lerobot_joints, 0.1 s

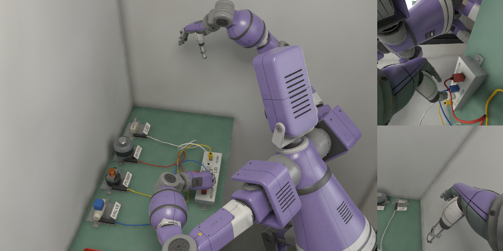R joints 154 15 -68 61 -110 99 -141, 608 -58 441, 12 -2 -99, 99 5 12, 96, tips 15 -12 123, 21 106 124, 4 106 125, -13 107 122. L joints 89 90 -68 130 149 -57 -149, 340 153 94, 44 -69 -57, 81 58 -7, 18, tips 16 -24 124, 15 -70 125, 6 -43 74, -10 -41 66. Torso joints 334. Base. Camera -248 847 1208, 51 -52 -68, -72 -69 0
{"right_j1.pos": 153.6, "right_j2.pos": 14.6, "right_j3.pos": -68.0, "right_j4.pos": 60.8, "right_j5.pos": -109.7, "right_j6.pos": 99.2, "right_j7.pos": -140.7, "right_grip.pos": 100, "right_thumb_x.pos": 15.0, "right_thumb_y.pos": -12.0, "right_thumb_z.pos": 123.1, "right_index_x.pos": 21.1, "right_index_y.pos": 105.7, "right_index_z.pos": 124.2, "right_middle_x.pos": 4.0, "right_middle_y.pos": 106.3, "right_middle_z.pos": 125.3, "right_ring_x.pos": -12.5, "right_ring_y.pos": 106.7, "right_ring_z.pos": 121.6, "left_j1.pos": 88.9, "left_j2.pos": 90.1, "left_j3.pos": -68.3, "left_j4.pos": 130.2, "left_j5.pos": 148.6, "left_j6.pos": -56.8, "left_j7.pos": -148.9, "left_grip.pos": 19, "left_thumb_x.pos": 15.6, "left_thumb_y.pos": -23.7, "left_thumb_z.pos": 124.3, "left_index_x.pos": 14.9, "left_index_y.pos": -70.4, "left_index_z.pos": 125.4, "left_middle_x.pos": 6.2, "left_middle_y.pos": -43.4, "left_middle_z.pos": 74.1, "left_ring_x.pos": -9.8, "left_ring_y.pos": -40.6, "left_ring_z.pos": 65.7, "t1.pos": 334.1, "forward.pos": 0.0, "left.pos": 0.0, "turn_left.pos": 0.0}

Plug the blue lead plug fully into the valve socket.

{"right_j1.pos": 153.5, "right_j2.pos": 14.6, "right_j3.pos": -68.0, "right_j4.pos": 60.8, "right_j5.pos": -109.7, "right_j6.pos": 99.2, "right_j7.pos": -140.7, "right_grip.pos": 100, "right_thumb_x.pos": 14.9, "right_thumb_y.pos": -12.0, "right_thumb_z.pos": 123.1, "right_index_x.pos": 21.1, "right_index_y.pos": 105.6, "right_index_z.pos": 124.3, "right_middle_x.pos": 3.9, "right_middle_y.pos": 106.3, "right_middle_z.pos": 125.3, "right_ring_x.pos": -12.6, "right_ring_y.pos": 106.7, "right_ring_z.pos": 121.6, "left_j1.pos": 92.3, "left_j2.pos": 96.5, "left_j3.pos": -63.5, "left_j4.pos": 131.3, "left_j5.pos": 155.0, "left_j6.pos": -63.5, "left_j7.pos": -147.0, "left_grip.pos": 18, "left_thumb_x.pos": 15.1, "left_thumb_y.pos": -24.2, "left_thumb_z.pos": 124.3, "left_index_x.pos": 14.6, "left_index_y.pos": -69.6, "left_index_z.pos": 125.3, "left_middle_x.pos": 6.1, "left_middle_y.pos": -43.7, "left_middle_z.pos": 74.9, "left_ring_x.pos": -9.9, "left_ring_y.pos": -40.6, "left_ring_z.pos": 65.9, "t1.pos": 334.1, "forward.pos": -0.1, "left.pos": -0.1, "turn_left.pos": 0.0}
